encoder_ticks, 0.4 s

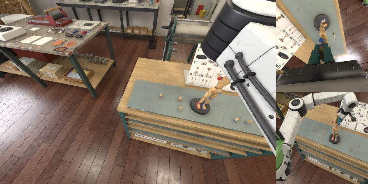R joints -8 97 88 76 -85 -103 -128, 823 -255 1153, 13 23 -97, -87 48 0, 15. Torso joints 506. Base. Camera 517 194 1421, 62 -1 -79, -1 -100 0
1963,3156,3047,2913,1085,873,591,15,506,0,0,2048

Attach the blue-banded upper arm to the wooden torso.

1964,3141,3060,2913,1098,883,589,0,507,0,0,2048
